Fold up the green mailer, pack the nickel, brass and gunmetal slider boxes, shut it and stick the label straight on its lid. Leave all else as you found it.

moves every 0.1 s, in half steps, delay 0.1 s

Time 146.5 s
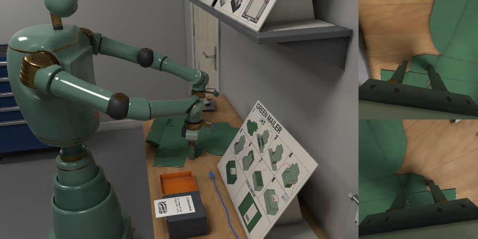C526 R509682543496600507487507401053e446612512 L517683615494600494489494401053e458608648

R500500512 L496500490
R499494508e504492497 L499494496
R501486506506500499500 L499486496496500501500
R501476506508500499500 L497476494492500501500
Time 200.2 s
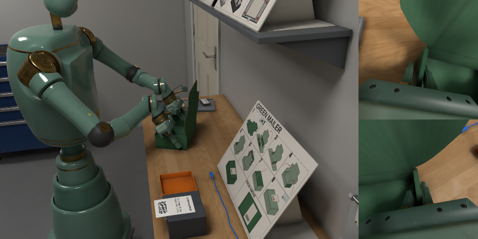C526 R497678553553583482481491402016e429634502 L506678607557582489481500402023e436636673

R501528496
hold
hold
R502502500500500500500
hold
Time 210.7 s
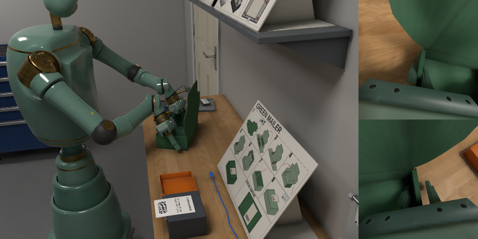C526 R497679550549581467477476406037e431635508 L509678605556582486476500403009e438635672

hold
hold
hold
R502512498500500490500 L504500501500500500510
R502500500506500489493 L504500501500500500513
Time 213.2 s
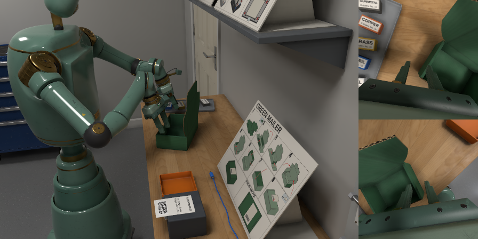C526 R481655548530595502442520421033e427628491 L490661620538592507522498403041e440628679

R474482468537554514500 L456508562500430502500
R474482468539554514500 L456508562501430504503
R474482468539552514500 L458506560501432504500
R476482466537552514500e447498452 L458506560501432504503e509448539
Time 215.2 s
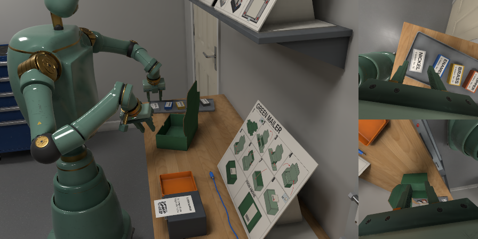C526 R468646530531585543405522524033e398624465 L462671661494594534598500518050e431610705

L495542517e476528504
L498526511
hold
L498502500
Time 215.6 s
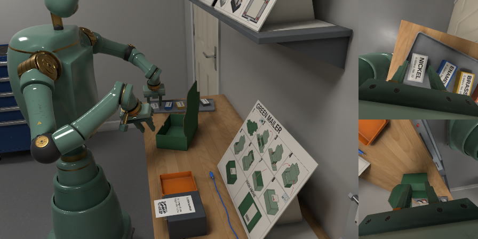C526 R468645530531585543405522524033e398624465 L461679664493594534598500519050e427615706

hold
L500500500500500500460
L500500500500500500460
L500500500500500498460
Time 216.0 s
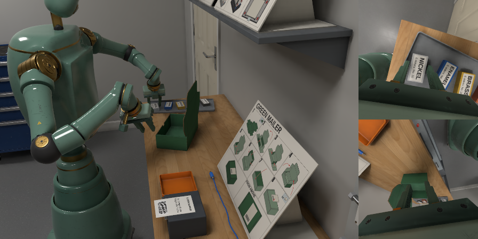C526 R468646530531585543405522524033e398624465 L461679664493594534598500519039e427615706

L498498500500500498490
L498498500500500500490
L500500500500500500490
hold
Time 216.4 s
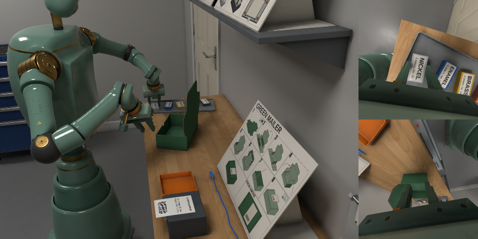C526 R468646530531585543405522524033e398624465 L461679664494594534598499519039e426615706

hold
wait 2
L498482500
L500464498
L505444493500506502500
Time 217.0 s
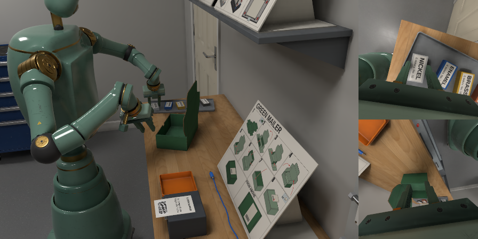C526 R468646530531585543405522524033e398624465 L461678664494594533598499519039e427615706

L512434486500516502500
L525444469500532500500
L538462451500550500500
L548478439502562500500
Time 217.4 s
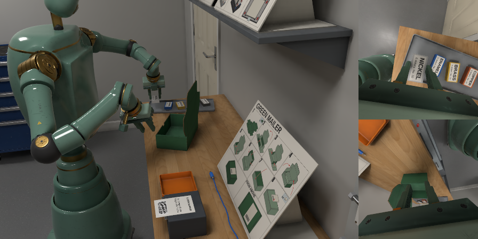C526 R468645530531585543405522524033e398624465 L464665661498594534600500506039e431609706

L555486434500568500500
L557490431500570498500e524540451
L555490430500572498500e516546451
L555492430500572498500
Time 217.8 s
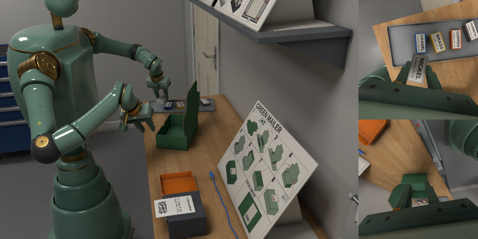C526 R468646530531585543405522524033e398624465 L477662645516594530588501452039e440616693

L555492430498572498500
L555492430498572498500
L555490430498572498500
L555490430500572498500
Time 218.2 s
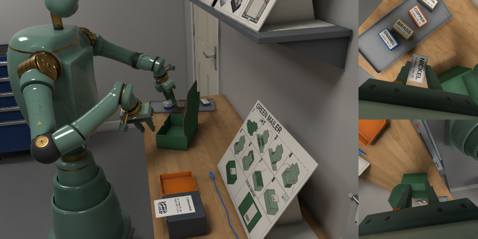C526 R468646530531585542405522524033e398624465 L488660632527594520556501417039e441622684

L555490430499570496500
L545492423497564496500
L532494415498556498500
L509496403498542498500
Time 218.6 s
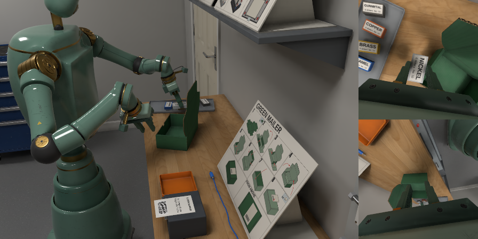C526 R468646530531585542405522524033e398624465 L500658614534594502504501400039e446626671

L489498390498528498500e515508424
L475502380500520498500e511508413
L469504378500514498500e508504407
L467510382498512498500e503502410
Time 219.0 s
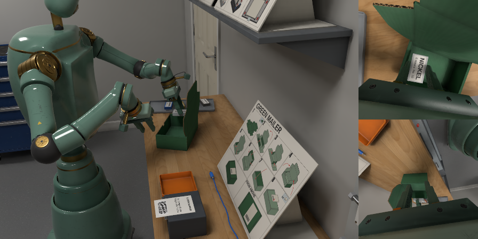C526 R468645530531585542405522524033e398624465 L497659590534594495483501401039e449626652

L472520395498510500500e496504418
L478544423498508500500
L485568450
L494574475498502498500
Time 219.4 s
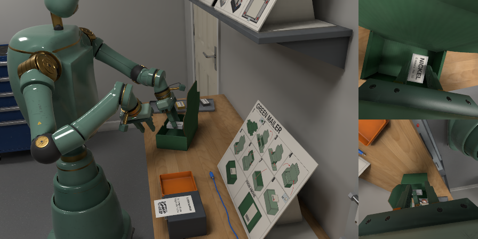C526 R468646530531585543405522524033e398624465 L493664571533594493477501403039e448627640

L497568492
L498550500
L498530502500500500510
L500512502500500500508
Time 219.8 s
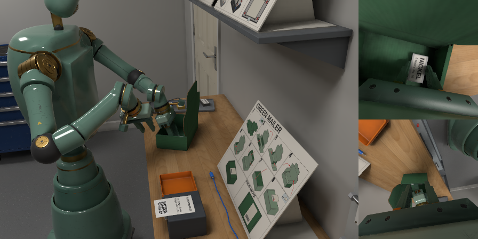C526 R468646530531585543405522524033e398624465 L492678567533594492476500403039e444632638

L500504500
hold
hold
hold
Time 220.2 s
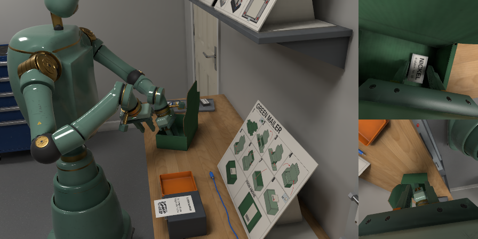C526 R468646530531585543405522524033e398624465 L492680567533594492476500403047e444632638

L496482503
L492460503
L489436506500498500500
L486420513500494500500
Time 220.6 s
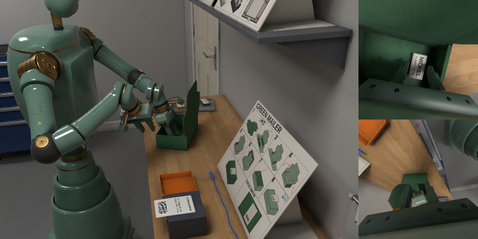C526 R468646530531585543405522524033e398624465 L490672568533594492476500403047e445631639

L490428534500480500500
L496450558502466500503
L504476582502450502500
L509496600500438502500
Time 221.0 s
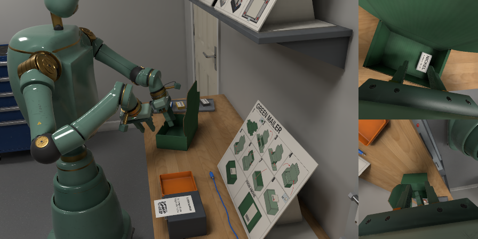C526 R468646530531585543405522524033e398624465 L489660579535594500500500400050e447629645

L513506607500432502500
L513508609502432500503e495504552
L511508608502432500500e502488559
L511508608502432502500e514466569
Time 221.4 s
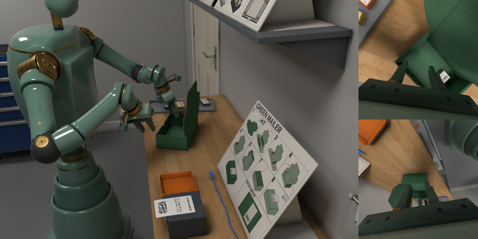C526 R468646530531585543405522524033e398624465 L492662602531594516547499412053e447629658

L511506610500432502500e519448574
L511506612500430502503e512452571
L511506610500430502500e501464563
L511508608500432502500e495474556
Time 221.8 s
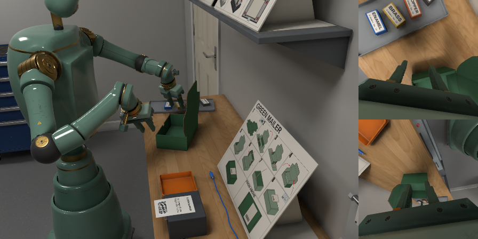C526 R468646530531585543405522524033e398624465 L494663626519594528584499446056e449620673

L511506608502432500500e491476552
L511506608502434500503e490478548
L512504603500436500500e489480542
L510504594500442500500
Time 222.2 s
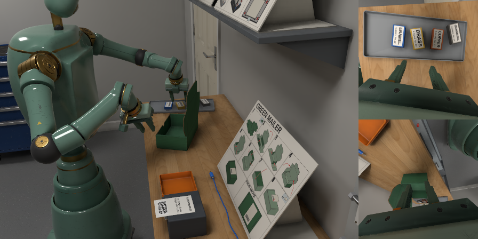C526 R468646530531585543405522524033e398624465 L496664646505594534599499487059e447616681

L506502572500456500500
L504502546500470500500
L502500522
hold
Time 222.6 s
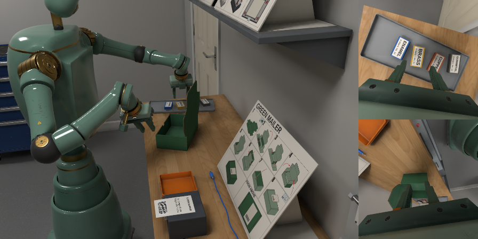C526 R468646530531585543405522524033e398624465 L498665660495594533599500517059e445613687

L498500500500500500500
hold
L498502502500500500495
L497518509
L495536517500498500496
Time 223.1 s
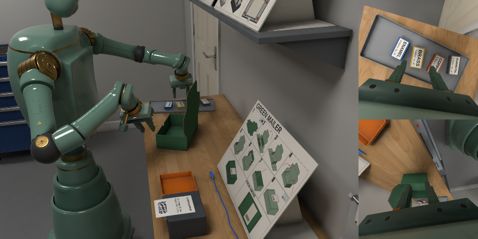C526 R468646530531585543405522524033e398624465 L498666660495594533598499517054e444614688

L492550524
L492554524500498500500
L493542517
L496526511
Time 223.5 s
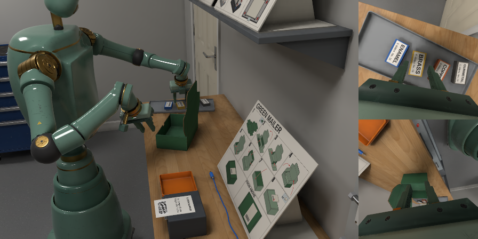C526 R468646530531585543405522524033e398624465 L496675665494594533598500519050e441618688

hold
hold
L500500500
L500500500500500500460
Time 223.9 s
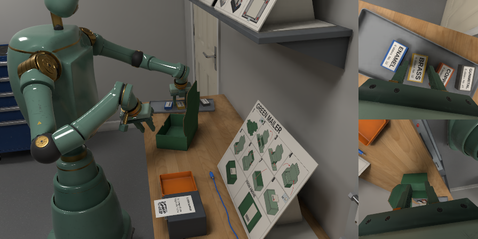C526 R468646530531585543405522524033e398624465 L496679666494594533598500519050e440620689

L500500500500500500460
L498498500500500500460
hold
hold
hold
